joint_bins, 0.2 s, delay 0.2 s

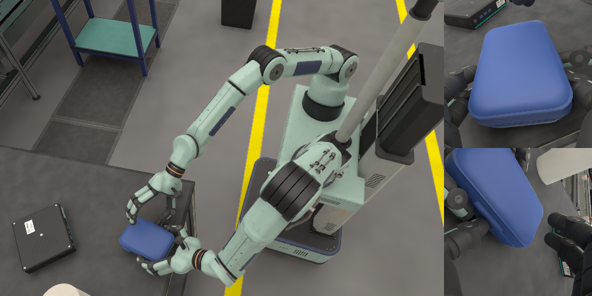R joints -51 78 -3 63 76 12 -70, 563 527 63, 28 78 -56, 64 28 71, 80, tips 0 -52 177, 15 50 178, -15 50 178. L joints 55 28 -10 119 84 61 -99, 510 590 27, 87 -10 -48, -19 -97 -13, 100, tips 0 64 177, 15 -60 178, -15 -57 178. Torso joints 446. Camera 268 833 1074, 11 -54 -83, -96 -28 5

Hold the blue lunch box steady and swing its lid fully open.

125 126 123 128 124 132 135 133 128 128 128 128 128 128 128 128 128 128 130 128 128 132 129 121 138 128 108 127 128 142 128 128 137 127 128
